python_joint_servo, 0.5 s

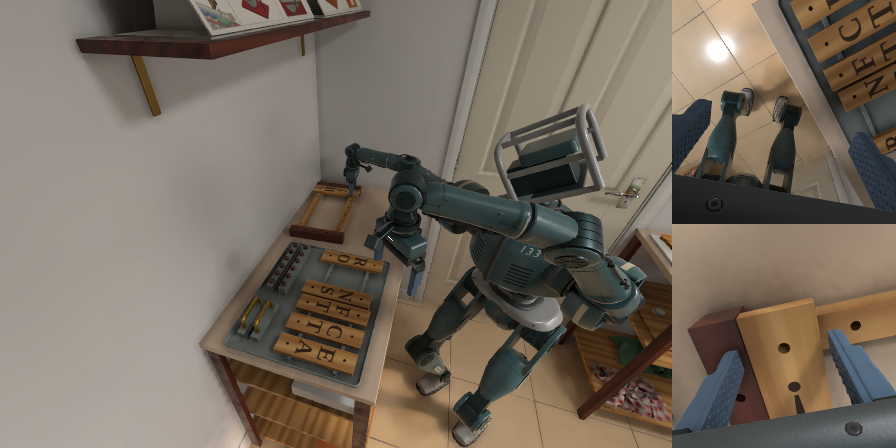R joints 99 103 -100 36 -91 89 -24, 97 -816 54, -1 2 -100, 69 73 0, 68. L joints 138 -10 -127 46 -27 99 -136, 480 -34 359, 0 0 -100, 0 -100 0, 110. Torso joints 359. Base. Camera 821 319 854, -38 -70 -60, -87 49 -1
right.servo_j([1.735, 1.798, -1.738, 0.625, -1.592, 1.556, -0.415])
right.gripper.move(0.068)
left.servo_j([2.415, -0.168, -2.217, 0.797, -0.479, 1.728, -2.381])
left.gripper.move(0.110)
torso.move(0.359)
base.move(0.000, 0.000, 0.000)

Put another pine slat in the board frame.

right.servo_j([1.722, 1.905, -1.624, 1.028, -1.664, 1.637, -0.434])
left.servo_j([2.415, -0.169, -2.217, 0.792, -0.479, 1.732, -2.382])
torso.move(0.358)
